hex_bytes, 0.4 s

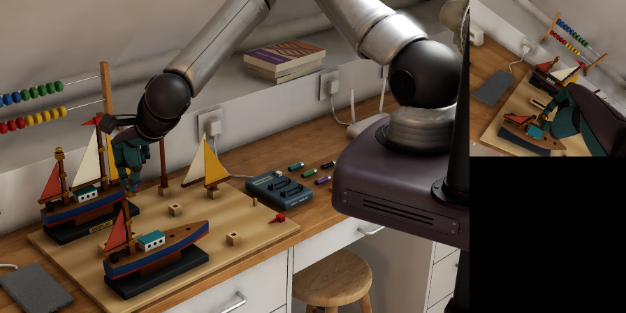R -207 650 1195, -4 100 -4, -61 0 79, 3, tips 16 34 125, 16 58 126, 6 45 66, -10 42 59, -22 41 53. Base. Camera 891, 0 45 90, 100 1 0

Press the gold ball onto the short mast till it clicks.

850802810800800800FF2800800800800800800800800800800800800800800800800800800
